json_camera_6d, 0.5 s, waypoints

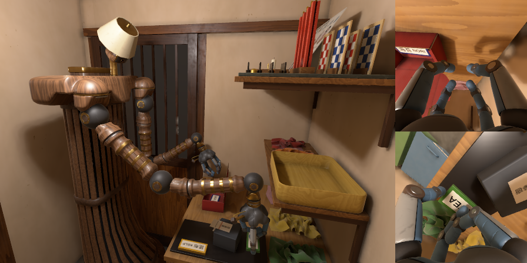R 252 486 948, 7 97 24, 27 -25 93, 126, tips 0 -62 180, -25 0 114, 0 84 179, 11 0 159. L 129 295 1533, 48 87 2, -44 22 87, 45, tips 0 32 179, 33 0 179, 0 -32 179, -32 0 179. Base. Camera 1624, 2 -96 -26
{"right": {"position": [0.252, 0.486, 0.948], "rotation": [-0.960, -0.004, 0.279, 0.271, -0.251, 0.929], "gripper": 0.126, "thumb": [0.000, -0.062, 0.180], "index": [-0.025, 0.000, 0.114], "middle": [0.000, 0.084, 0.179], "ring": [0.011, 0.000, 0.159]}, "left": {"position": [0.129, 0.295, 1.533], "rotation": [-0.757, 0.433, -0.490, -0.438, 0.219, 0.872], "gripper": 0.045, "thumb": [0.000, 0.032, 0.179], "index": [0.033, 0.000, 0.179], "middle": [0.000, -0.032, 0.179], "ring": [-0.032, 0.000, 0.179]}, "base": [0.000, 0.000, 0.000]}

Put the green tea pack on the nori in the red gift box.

{"right": {"position": [0.219, 0.422, 0.950], "rotation": [-0.942, 0.129, 0.310, 0.270, -0.257, 0.928], "gripper": 0.112, "thumb": [0.000, -0.059, 0.180], "index": [-0.026, 0.000, 0.114], "middle": [0.000, 0.079, 0.179], "ring": [0.011, 0.000, 0.159]}, "left": {"position": [0.130, 0.295, 1.533], "rotation": [-0.757, 0.432, -0.490, -0.439, 0.219, 0.872], "gripper": 0.046, "thumb": [0.000, 0.032, 0.179], "index": [0.032, 0.000, 0.179], "middle": [0.001, -0.032, 0.178], "ring": [-0.033, 0.000, 0.178]}, "base": [0.000, 0.000, 0.000]}
